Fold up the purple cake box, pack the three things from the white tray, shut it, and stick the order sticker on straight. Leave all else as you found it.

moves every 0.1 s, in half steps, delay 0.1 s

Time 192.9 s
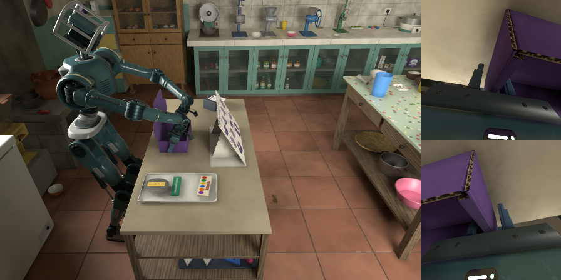C534 R436744586460592502493500400032e409657543 L439745646460592503494500400032e410673696

R496504497 L496504499
R511474496 L511474498
R529436496e505470503 L527438495
R541410498e510454510 L540410494
R540408502502498500512e508454512 L541404500500500500500
R534428513505478497500 L531414529499500494500
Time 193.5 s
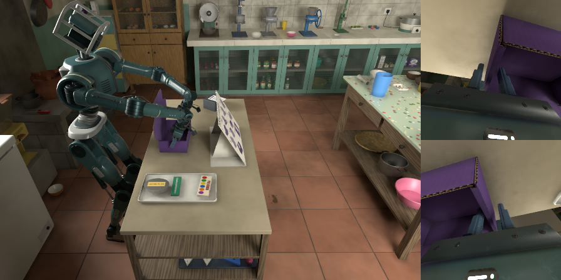C534 R441732585459591502493500400032e410651543 L444733645458591503493500400032e413668693

R526452524510458492500 L518428561499500485528
R520474533511448488500 L502444584499500475500
R520486533511446488500 L489454587498500469500
R520496535511446488500 L480464590497498463500e440474627
R522500535511446488500e505492527 L473470593498498459500e424472626
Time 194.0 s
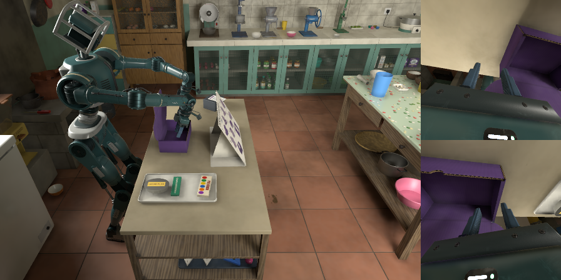C534 R448720591466594496530506405044e411645549 L448715662474597502493501400051e409658714

R522500535511446486500e507490526 L467474593497498463500
R522500533511448486500 L464476591498500471500
R522502535513446488500 L461476592498500481500
R521504537513446488500 L459478592
R523506537511446486500 L453480593502500511500
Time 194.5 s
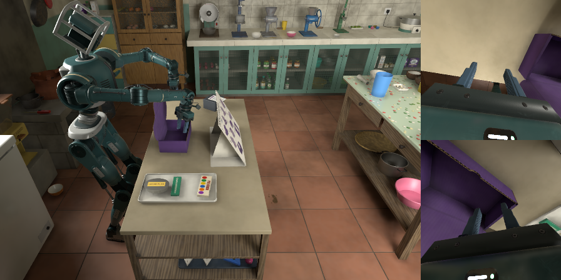C534 R454720601481598492574509433044e413644556 L439707687506600500495500400060e385652743

R521504537511446486500 L450482588502500523500
R521506537511446488500e501498516 L449482590500500518500
R522506535511448488500 L453484591501500506500
R516504530510458490500 L457484591499500485500
R510504520507470493500 L460486588498500471500
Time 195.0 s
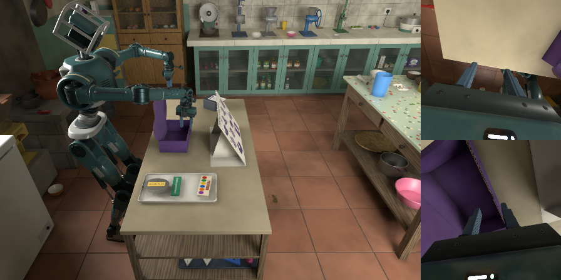C534 R460721611497600497598503479044e413645561 L426701713496600501495500400060e365647753

R506502509503484496500 L469486571498498469500
L482490551499498473500
R502500500 L493496527499500484500
hold
hold
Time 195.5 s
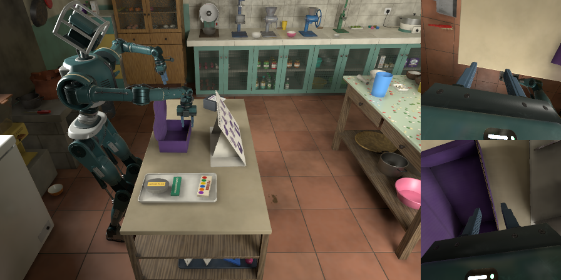C534 R462721614500600500600500493044e413646561 L419698729519598499495500400060e338641757

hold
hold
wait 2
R498500500 L498498500
hold
hold
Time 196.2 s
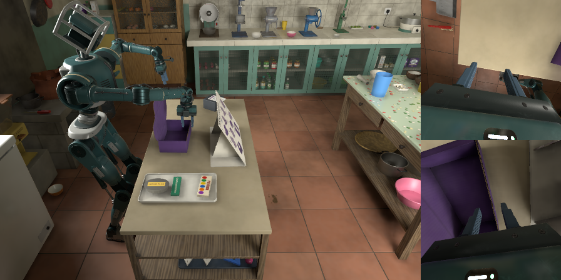C534 R462721614500600500600500493044e413646561 L419698729520598499495500400060e338641757

hold
R502536502500500500486
R503568505500500500472
R501570504
R502552502500500498465
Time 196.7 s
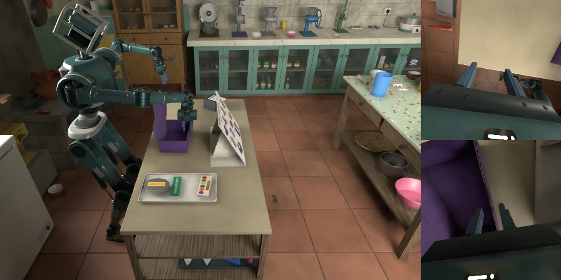C534 R462730615500600500600500493030e413651563 L419698729520598499495500400060e338641757

R498530500
hold
hold
R501500496500502500500
R498498479500520500500e502488482
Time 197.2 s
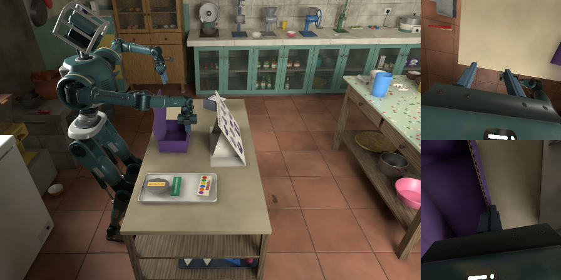C534 R462736615500600500600500493003e412655565 L419698729520598499495500400060e338641757

R496498460500538500500e501484464
R492496447500550500500e498484449
R487496442500556500500e495486442
R482498439500560500500e492480439
R476498436500564500500
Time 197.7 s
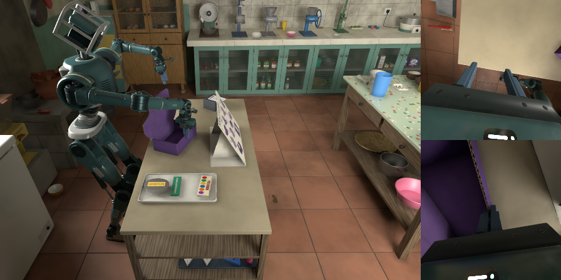C534 R460735602501600500588499453003e412651554 L419698729520598499495500400060e338641757

R467498438500568502500
R463500440502572502500
R458500443502574500500
R454500446500576500500e479482443
R450500455500576500500e479476451
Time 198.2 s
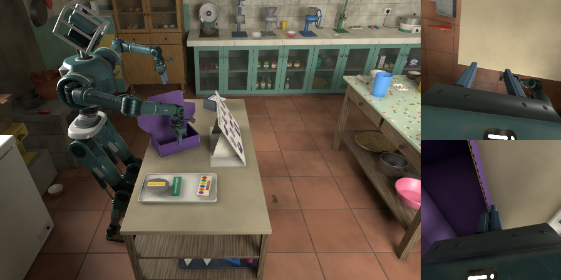C534 R450735586501600500540500408003e407647536 L419698729520598499495500400060e338640757

R449500461500578500500
R447500469500578500500
R448502475500576500500
R450500484500576500500
R455500491500574500500e486490479
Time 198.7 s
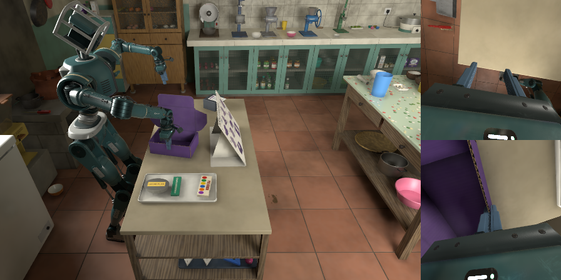C534 R437735577501600500475500403003e401643523 L419698729520598499495500400060e338641757

R460500496500572500500 Le500502502
R465500501500566500500
R470502506500562500500
R476502509500558500500
R480504508500552500500
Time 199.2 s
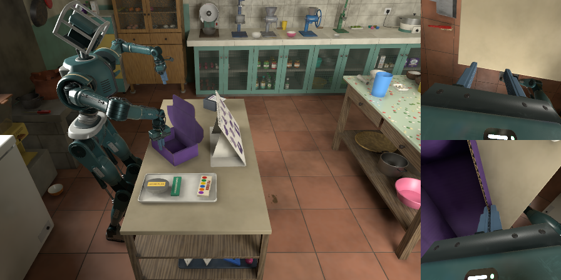C534 R426735577500600500418501443003e398643519 L419698729520598499495500400060e338641757

R486504507498546500500e503502505
R493504505498528500500
R498502502498510500523
hold
R500502500
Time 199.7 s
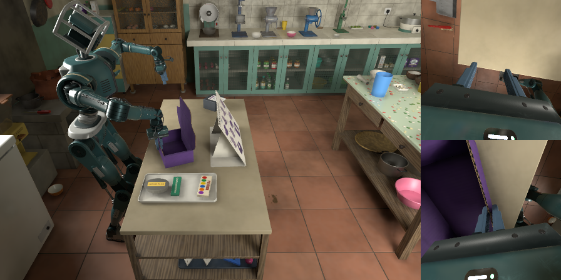C534 R423736579500600501405501468009e397643519 L419698729520598499495500400060e338641757

hold
R500492500
R500454500
R500420500
R500440500
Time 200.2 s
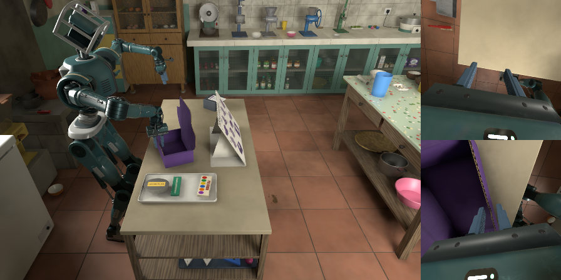C534 R423729579501600500405501468026e397641518 L419698729520598499495500400060e338641757

R500478500
hold
hold
R489500484496482497540e493490495
R476500467495464495540
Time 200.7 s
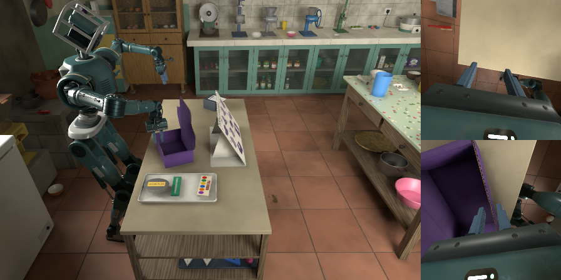C534 R423724578501600500406501466026e395638516 L419698729520598499495500400060e338641757

R473500460495458495540
R473500460493458495540
R475502462493458495540
R475502464495458495540e462510464
R475504462493458495540e460516464
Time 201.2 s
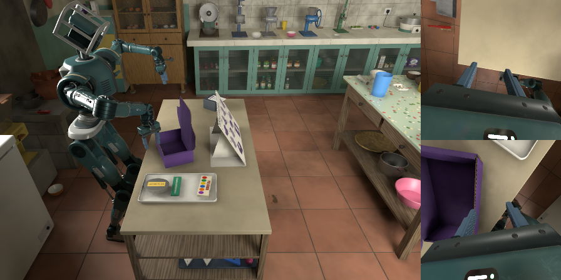C534 R416724568508600496427503432070e388636509 L419698729520598499495500400060e338642757

R475504462493460495536e456520465
R471508460493460496500e447522459
R466510454495460497500e433528456
R471508460497466495500e436518463
R480506469496476497500e452512474
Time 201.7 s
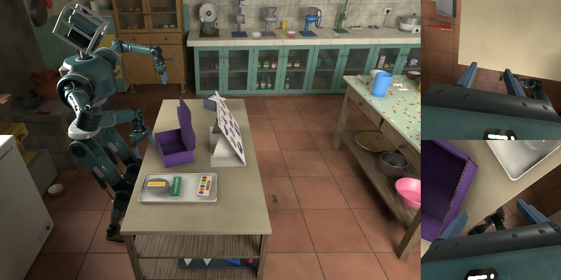C534 R408726556515599494458501409110e374642498 L419698729520598499495500400060e338641757

R489504484496488499500
hold
hold
hold
B500499501
B499496502
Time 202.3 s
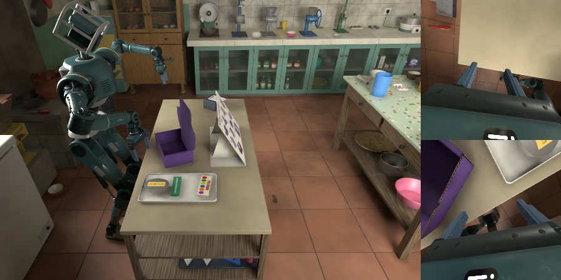C534 R406726553516598494465500406110e367643495 L419698729520598499495500400060e338641757

B499492505
B498488508
B497484511
B496480513
B496476515
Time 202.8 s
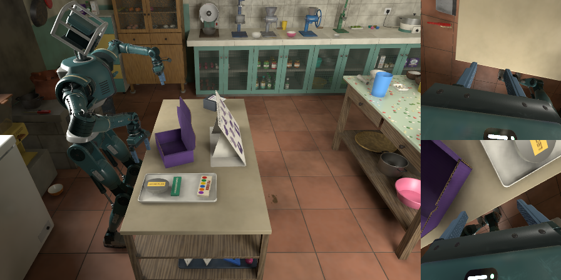C534 R406726550516598494468500405110e369643491 L414698726520598499498500400060e333641753

B496473518
B495470520
B495468521
B495466523
B494464524
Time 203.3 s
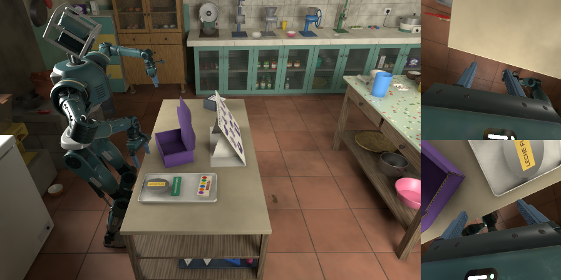C534 R408726541517598495474500403110e375643479 L405698717520598501505500400060e322641738

B494463525
B494463524
B494462525
B494462525
B494463525
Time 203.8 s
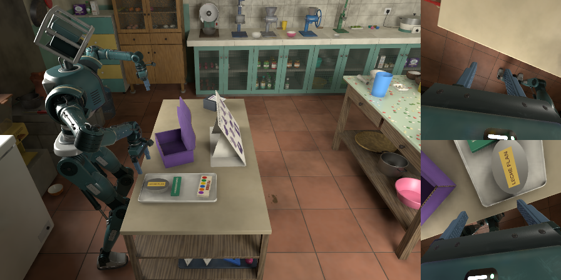C534 R412726528517598497484500401110e385643464 L391698703520598503515500401060e307641717

B495465523
B495466522
B495467521
B495470520
B495473518
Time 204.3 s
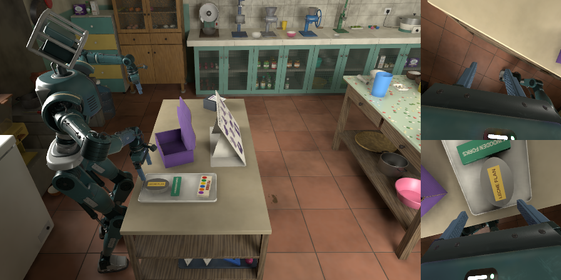C534 R417726517517598498493500400110e396643451 L380698689520598505523500403060e296641696

B496477516
B497480513
B497484510
B498488508
B499493506
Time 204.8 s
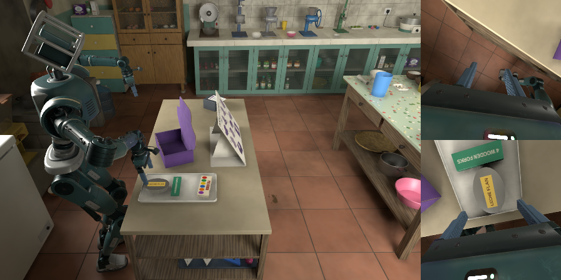C534 R420726510517598499498500400110e403643443 L375698681519598506528500404060e289641681

B499497503
hold
hold
hold
R520524500
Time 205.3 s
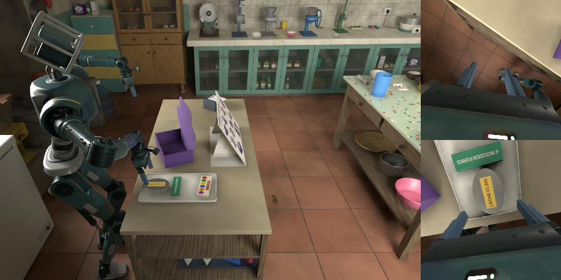C534 R420726510517598499499500400110e404643442 L374698680519598506529500404060e288641679

R538548502500502500500
R534564503
R522566502
R510556500
R504540499500500500462e503524505
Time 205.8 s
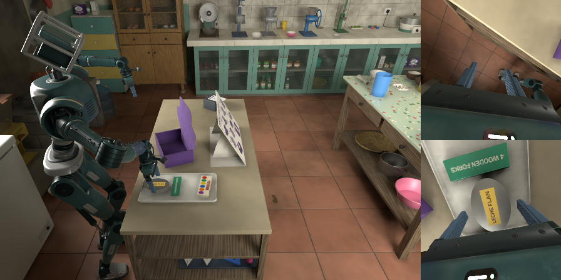C534 R428741510517599499498499400110e409648447 L374698680519598506529500404060e288641679

R500520500e496520497
Re498508500
hold
R500500500
hold
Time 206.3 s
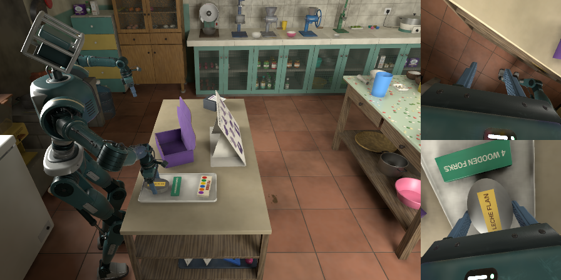C534 R428744510517599499498499400086e409652447 L374698680519598506529500404060e288641679

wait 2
R500492502
R501454515500498500500
R502412531500496498500
R501404555500492500500
R500420580500490500500e542468553
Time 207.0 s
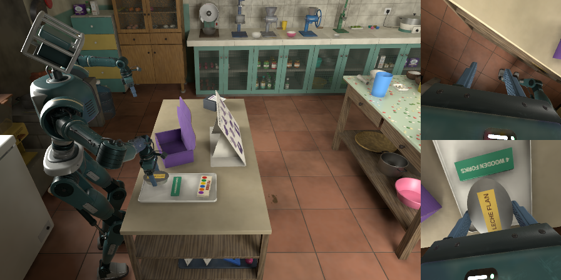C534 R428732515518598500500500400085e409648447 L374698680519598506529500404060e288641679

R502442600500486500500e558474579
R501462608500484500500e555486593
R500476614500484500500e551494602
R501484618502484500500e543492611
R501490618502484500500
